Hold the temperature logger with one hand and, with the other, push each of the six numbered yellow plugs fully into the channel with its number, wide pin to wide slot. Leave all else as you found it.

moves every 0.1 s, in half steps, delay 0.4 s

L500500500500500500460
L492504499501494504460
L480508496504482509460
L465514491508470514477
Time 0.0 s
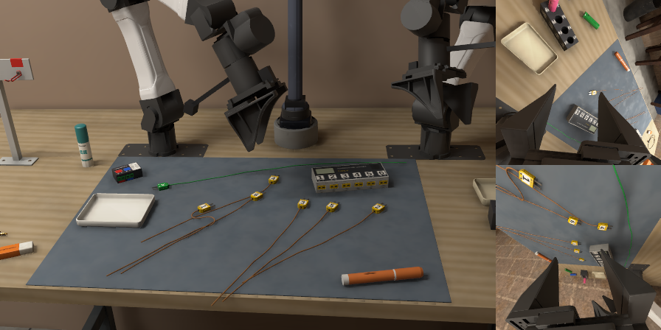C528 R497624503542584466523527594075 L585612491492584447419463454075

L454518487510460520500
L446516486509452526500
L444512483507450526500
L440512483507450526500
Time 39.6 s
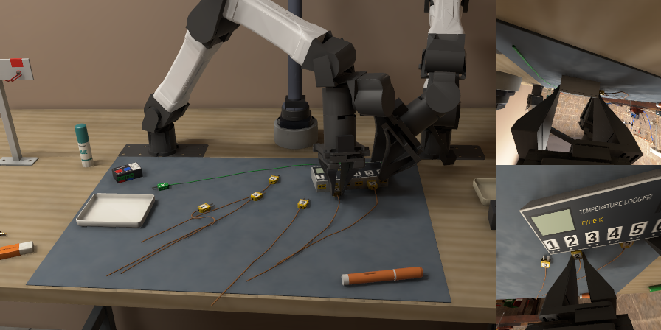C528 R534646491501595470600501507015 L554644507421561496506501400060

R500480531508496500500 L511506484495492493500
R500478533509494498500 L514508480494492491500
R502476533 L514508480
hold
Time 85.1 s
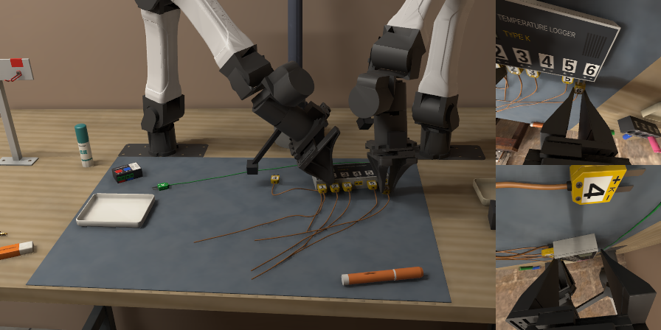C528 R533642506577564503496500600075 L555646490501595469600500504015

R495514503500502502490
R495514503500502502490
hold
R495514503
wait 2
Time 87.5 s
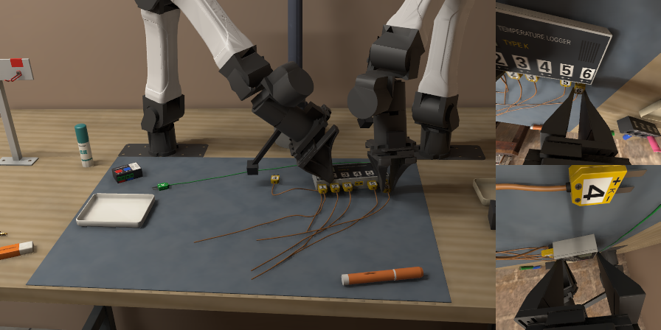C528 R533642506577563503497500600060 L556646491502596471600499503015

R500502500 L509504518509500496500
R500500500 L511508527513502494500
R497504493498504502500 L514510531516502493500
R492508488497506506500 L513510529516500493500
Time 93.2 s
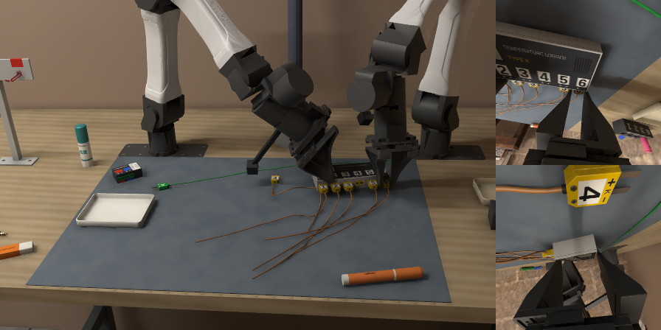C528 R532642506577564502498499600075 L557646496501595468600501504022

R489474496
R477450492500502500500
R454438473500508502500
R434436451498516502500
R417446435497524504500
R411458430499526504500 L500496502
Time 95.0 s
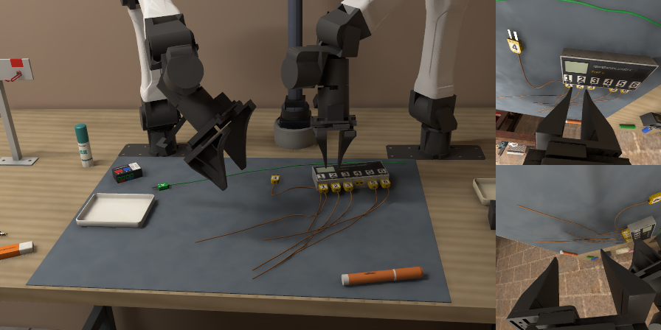C528 R485626473562573471542500591075 L525637503496594466600501492022

L459530515
L478532506
L488522500
hold
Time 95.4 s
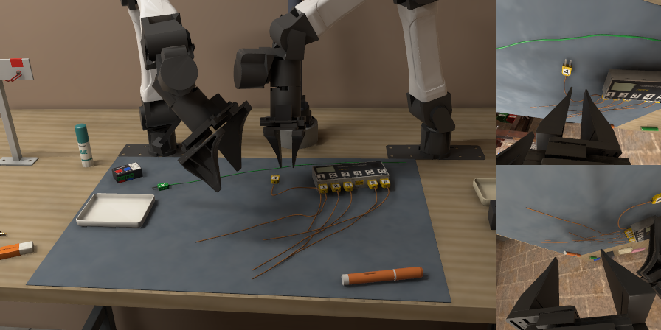C528 R484625473561573471543500590075 L507640509494593464599501485022

hold
hold
hold
L498522500496500499508
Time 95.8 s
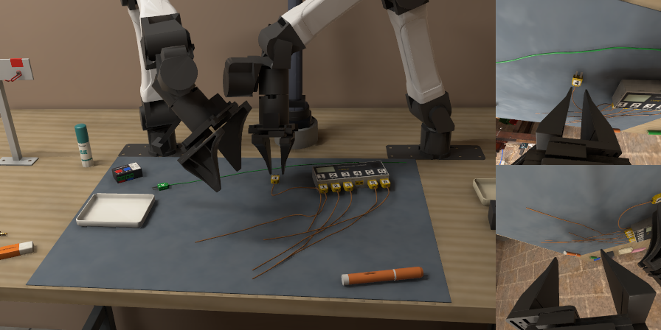C528 R484625473561573471543500590075 L504643510494593464599501484022

L496534501494500501500
L498536502
L500528500
hold
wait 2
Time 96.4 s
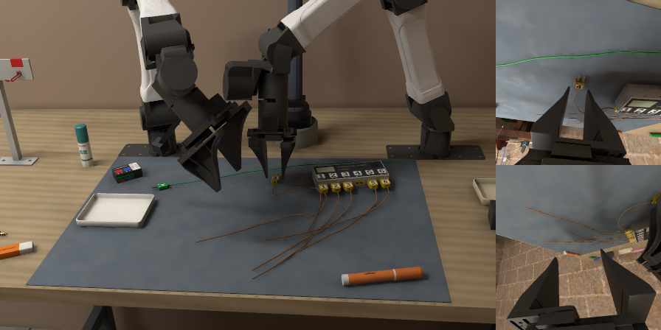C528 R484625473561573471543500590075 L504647510492592462599502484030

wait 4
L504512501496498497470
hold
hold
L504514499
hold
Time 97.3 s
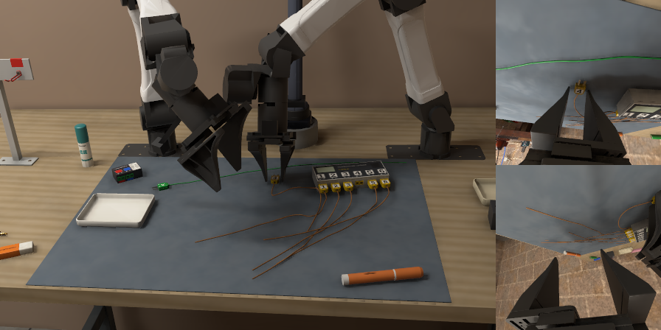C528 R484625473561573471543500590075 L503647510492592462599502484030

hold
hold
hold
hold
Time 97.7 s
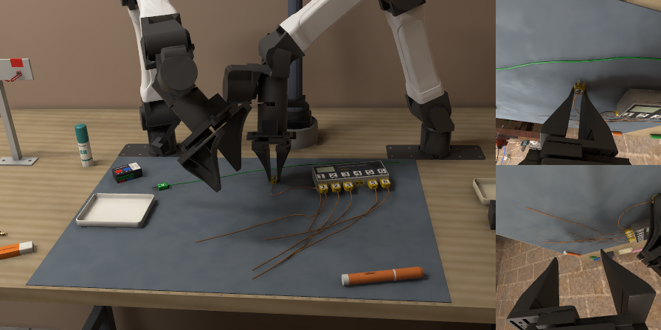C528 R484625473561573471543500590075 L503647510492592462599502484015

hold
L504486499
L511462496498498498500
L536446480500494500500
L560438463499490504500
L584450445499486506500
R496502499500500500500 L600476444500486502500
R499500526498488498500 L607496451502486498500
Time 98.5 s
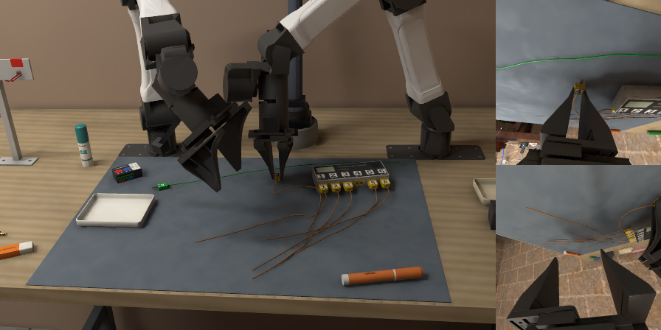C528 R484625473561573471543500590075 L507644509496592462599498485015

R509502559498474491500 L600502456504488499500
R536506590496462487500 L589502458502488500500
R566512602497458485500 L581502460502490502500
R596518597497458485500 L569508468502490502500
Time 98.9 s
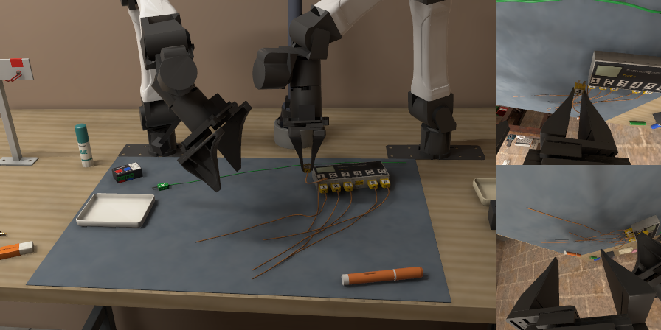C528 R485625474563573472541500591075 L525637498498592461600500496015

R608524584498464487500 L555516476502492502500
R616526573498468487500 L536528493502496502500
R614528564500472490500 L517538507
R596538551503480494500 L504536513
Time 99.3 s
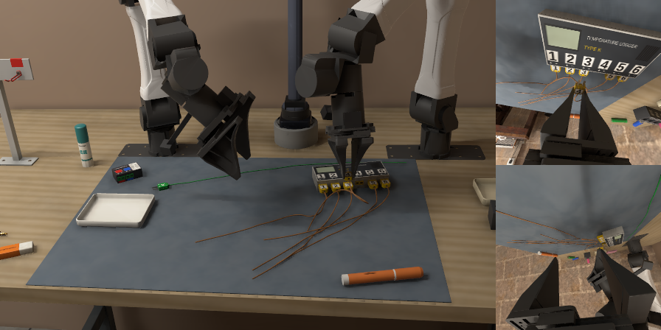C528 R496628491574567488516500599075 L541638489502592462600499504015

R580546542504486499500 L500526510
R554548527 L499516508
R530544514502498502500
R515532507
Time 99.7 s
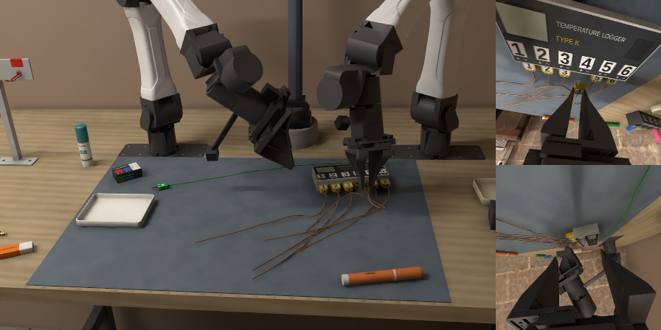C528 R518632503580560502497501600075 L546644489503592462600499506015

hold
hold
hold
hold
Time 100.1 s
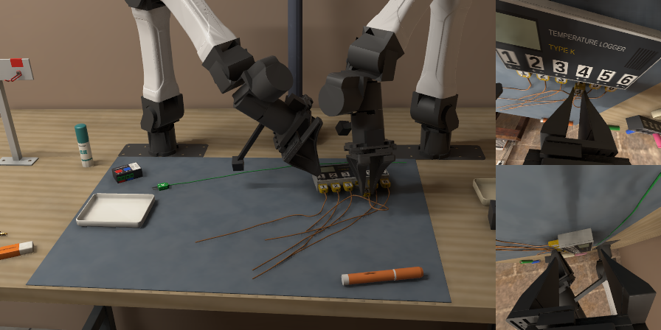C528 R526638506580560506493500600075 L546646489503592462600500506015

R508514501
R516518503
R516524503
R514524499
R511522496
R504522499500502500500
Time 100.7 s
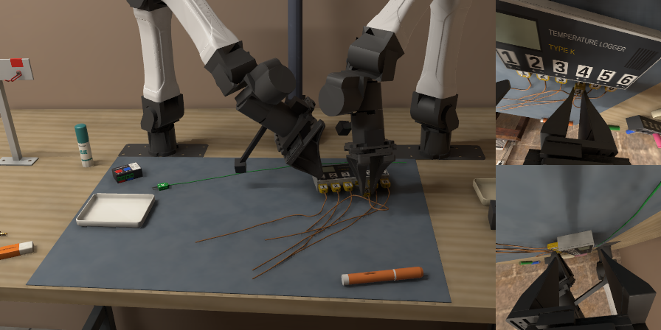C528 R528639507579561506493499600075 L546646489503592462600500506015

hold
R497516504
hold
hold
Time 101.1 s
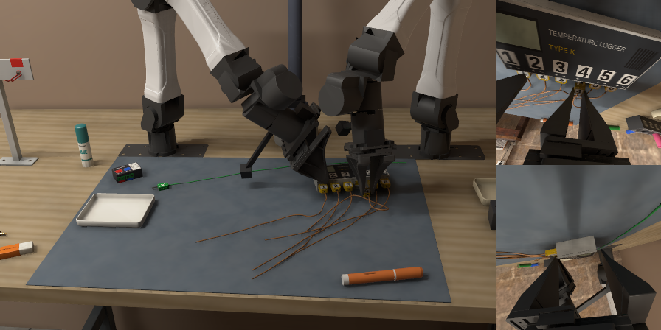C528 R530642506580560506493500600075 L546646489503592462600500506015

hold
R498514502502502502460
R498514502502502502460
R497512504501502504460
R495512503501502504490
R495514503501502504490
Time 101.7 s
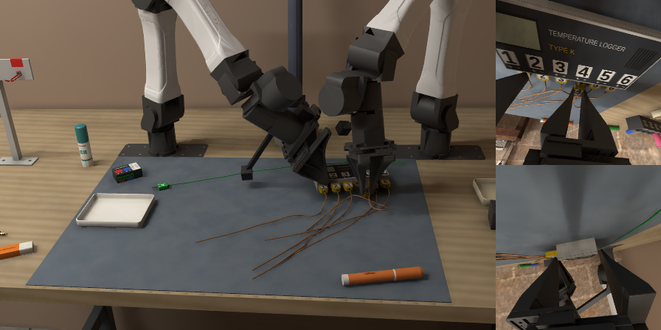C528 R530642506580559505493500600066 L546646489503592462600500506015

R495514503501502504490
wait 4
L494500509
L493498513
L495494517
L495492515
L496492511
L499494508500500502500
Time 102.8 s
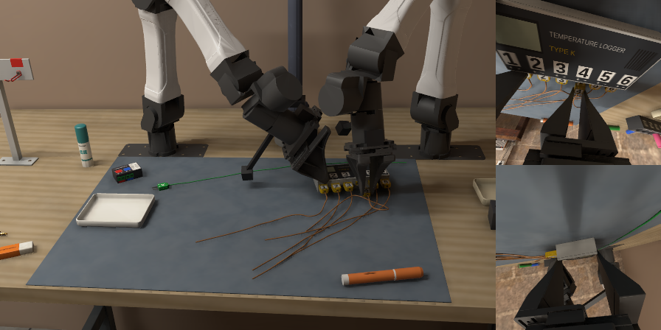C528 R530642506580559505493500600060 L546646490503592462600500506015

hold
hold
hold
R498506502500500502500 L497500507500502500500
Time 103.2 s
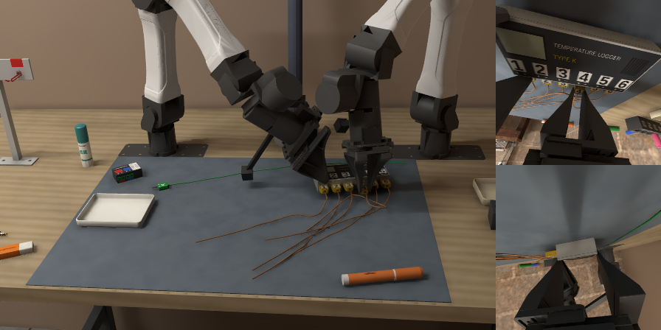C528 R530642506580559505493500600060 L545645492503593462600500506015

R498502500 L492502511500506500500
R495504495498504502500 L497504516504506499500
R494508489497506504500 L502506521509504498500
R491512484497508506500 L505506527511504498500
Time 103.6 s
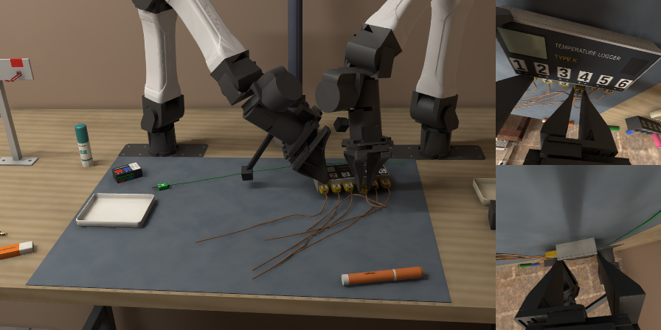C528 R530642506580559505493500600060 L545645492502592462600500505015

R487514481495510507500 L509508530513504496500
L508508532
R487514481
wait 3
R489512482 L510506522511504496500
R491510484497508506500 L510504514507504497500
R492510486 L509502504505504497500
R492508488497506504500 L508502500502504498500
R494508489 L501500504502506498500
R496506491497504504500 L494502511502506498500
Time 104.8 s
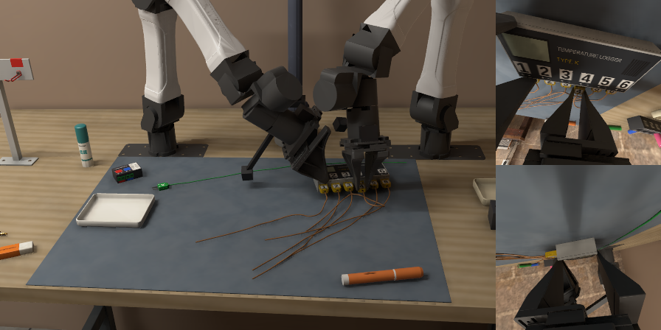C528 R530642505580560504494500600060 L544645492501592462600500503015

R495506493 L497504518506506499500
R495504493498504502500 L502508523509506498500
R497504493498502502500 L503512525511506496500
R497502495 L505514527513506494500
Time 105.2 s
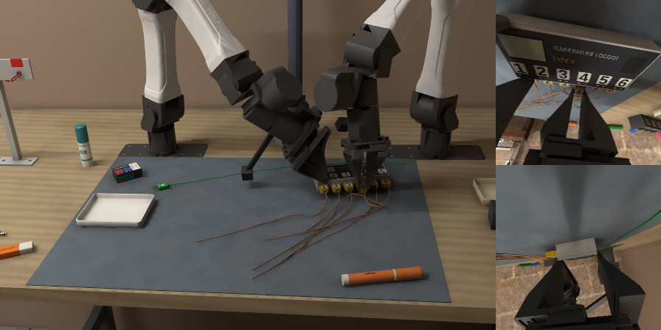C528 R530642506580559505494500600060 L545645492502592461600499501015

R494504489498504502500 L507516528
R491508484497508506500 L509516530513504494500
R488512477495510507500 L511516530514504492500
R487514473495512507500 L512518531516504493500
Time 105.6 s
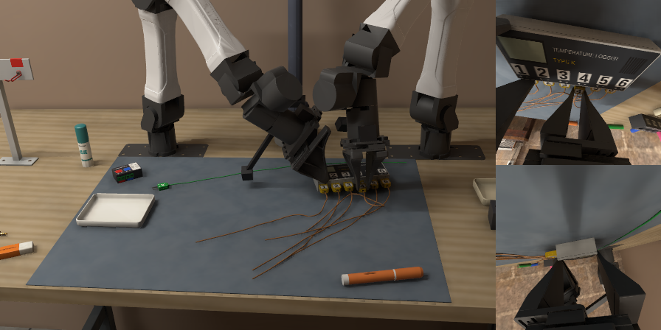C528 R530642506580559505493500600060 L545646493501593462600498500015

R487514473495512507500
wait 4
R482520478496512509500 L512514531513500494500
R479526484498512512500 L514512531513496496500
R474532489501512514500 L514510533513492498500
R470536488501514516500 L515508537512492500500
R466536473496518520500 L516510554521498498500
R463536450490526521500 L518514575530508493500
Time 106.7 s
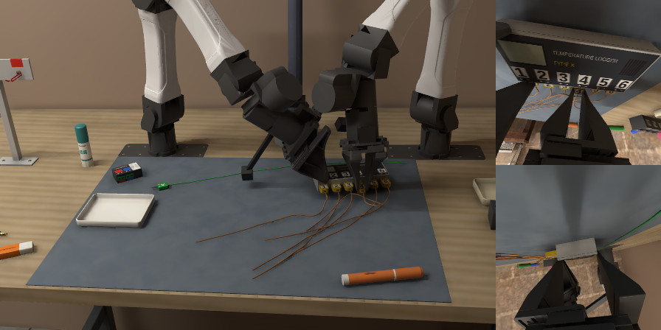C528 R530643505580560505494500600060 L545646493502593463600498501015

R452532411477540522500 L530516610545506488500
R441528369463556525500 L546518643560502485500
R424520329450572529500 L563516675575504482500
R413514294439586531500 L574516701590510476500
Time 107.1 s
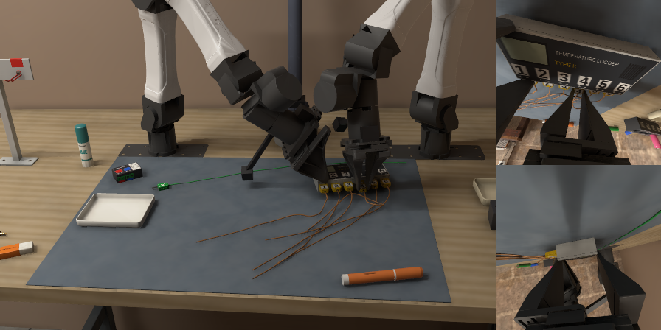C528 R530643505580560505494500600060 L545646494502593463600500506015

R410512290437588531500 L576516700590518476500
R410510290 L575516695588522476500
L577518696
L577518694588516474500
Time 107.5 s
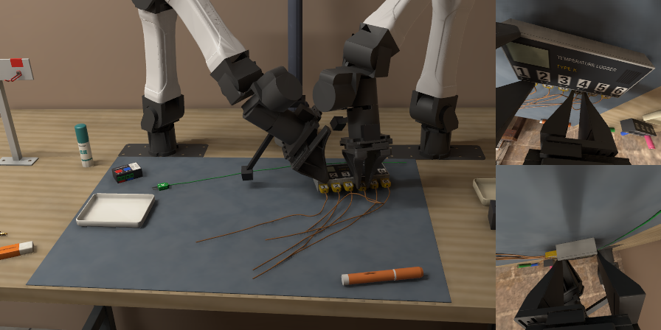C528 R529643504580560503496501600060 L545646497503593465600500509015

L577518696593510473500
R414510298440582529500 L572516689592506475500
R437508337451564523500 L555518649573508481500
R463508383465544514500 L537518605551510487500
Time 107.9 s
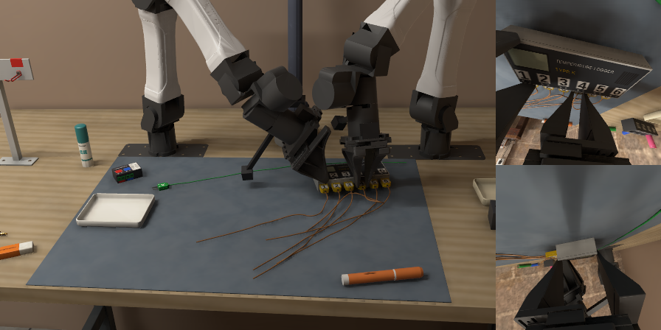C528 R529643504580561502496501600060 L545646497502593463600500506015

R480508425478528508500 L522514565534508492500
R491506460487514504500 L510510534519506495500
R492508466489512504500 L507510530517504497500
L509510530
R491508464 L508510532517506495500
hold
hold
R492508478493508503500 L505506517509504498500
R493508493497504504500 L502500502502500500500
R495508505504500503500 L498496487494500501500
R495508513506496501500 L494494480489498502500
R497506506502498500500 L496496491496500501500
R497502495500502500500 L497500504500502500500
R497502493 L499502506502502500500
hold
hold
R499502496498502500516 L499500504502502500510
L499500504502502500507
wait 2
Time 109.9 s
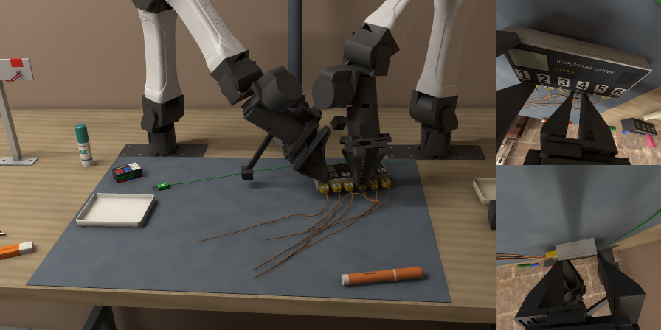C528 R530642506580559505494500600060 L545646496503592461600501508015

hold
hold
L500496502
L500476498
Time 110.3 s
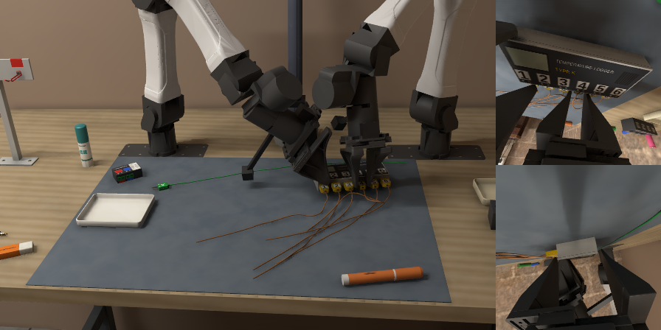C528 R530642506581559505494500600075 L545645496503592461600501508022

L502448490
L511422476499500504500
L522412468
L533418467
R494500497 L532434471
R490478498 L528450479
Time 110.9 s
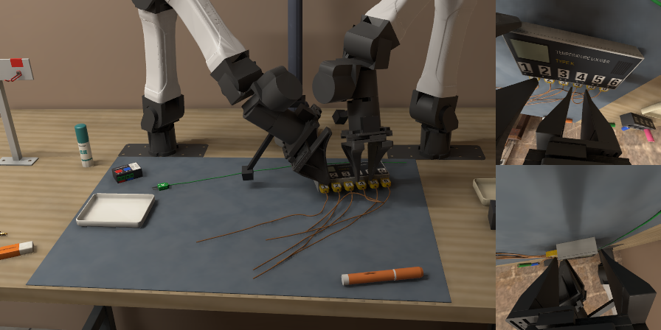C528 R530642506581559505494500600075 L546638494503592461600500508022

R482452497500500500500 L521462486
R472422487 L511476494
R468404476
R469408472
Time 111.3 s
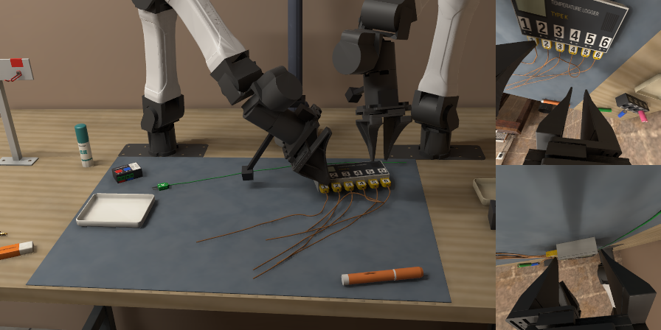C528 R529642506580559505494500600075 L553626488503592461600500508022

R468422476497498495500
R473442481497498495500
R480456486
R489470492
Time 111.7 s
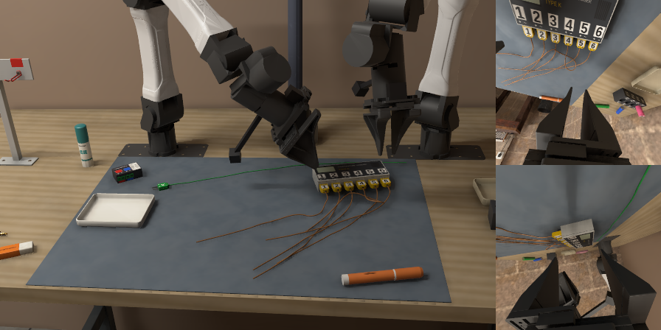C528 R523628502580560505494500600075 L554625487503592461600500508022

hold
hold
hold
hold
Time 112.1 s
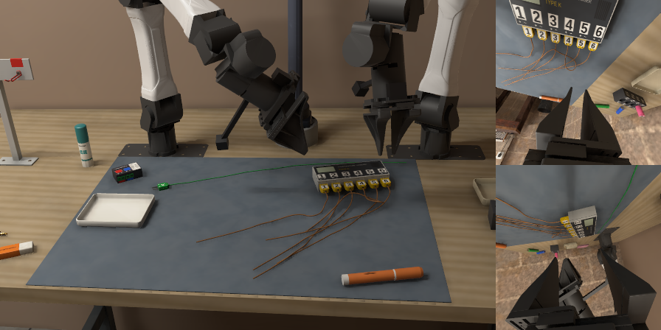C528 R519622500580560505494500600075 L554625487503592461600500508022

hold
hold
hold
hold
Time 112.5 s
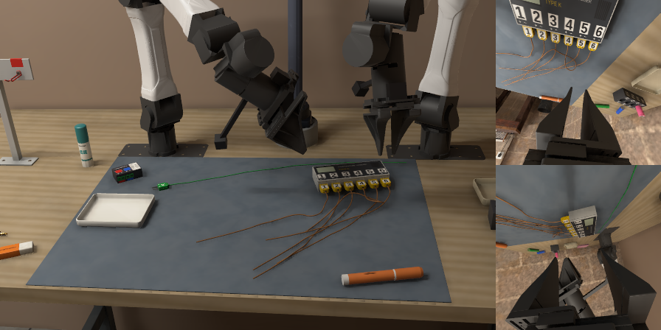C528 R518622500580560505494500600075 L554625487503592461600500508022

L498490500
hold
hold
hold
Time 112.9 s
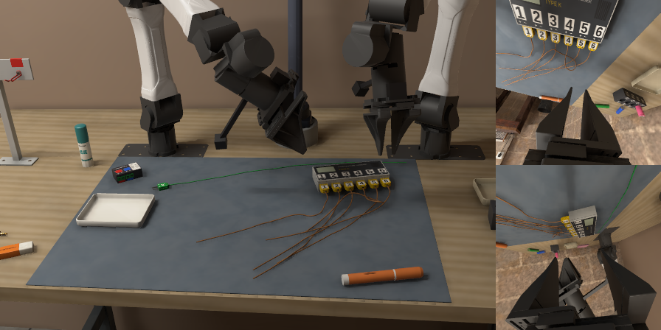C528 R518622500580560505494500600075 L554625487503592461600500508022

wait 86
R502484500
hold
hold
hold
hold
hold
hold
hold
hold
hold
hold
hold
hold
hold
hold
hold
hold
hold
hold
hold
hold
hold
hold
hold
hold
hold
hold
hold
hold
hold
hold
hold
hold
hold
hold
hold
hold
hold
hold
hold
hold
hold
hold
hold
hold
hold
hold
hold
hold
hold
hold
hold
hold
hold
hold
done
